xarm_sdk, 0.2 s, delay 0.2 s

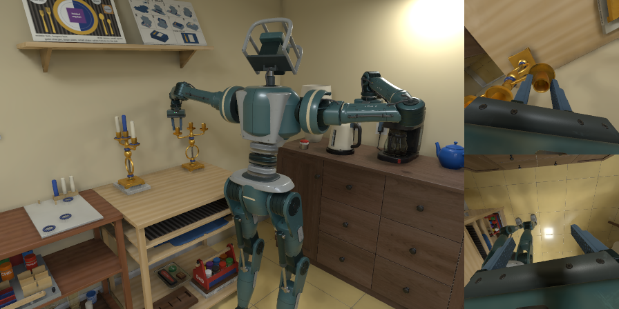R 299 -335 409, 0 0 -100, 0 -100 0, 110. L 158 780 291, 0 0 -100, -63 77 0, 35. Base. Camera -1143 -745 696, 74 61 -28, 63 -77 -2
right.set_servo_cartesian([299.5, -334.9, 409.3, -179.8, 0.0, 0.0])
right.set_gripper_position(850)
left.set_servo_cartesian([158.5, 780.2, 291.2, 180.0, -0.1, -140.7])
left.set_gripper_position(272)
base.move(0.0, 0.0, 0.0)

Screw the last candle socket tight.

right.set_servo_cartesian([299.5, -335.1, 409.2, -179.8, 0.0, 0.0])
left.set_servo_cartesian([158.6, 780.2, 291.1, 180.0, 0.0, -150.7])
left.set_gripper_position(133)
